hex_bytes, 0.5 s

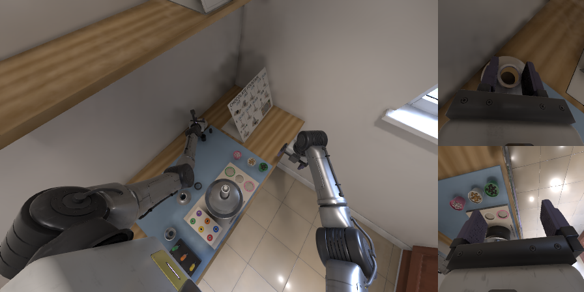R 335 632 266, 0 100 0, 77 0 -64, 94. L -132 802 620, 10 46 88, 99 0 -11, 41. Base. Camera 1662, 0 88 47, 100 0 0

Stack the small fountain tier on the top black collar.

800800800800800800000AF287F58E4EE80199CAA1800800800
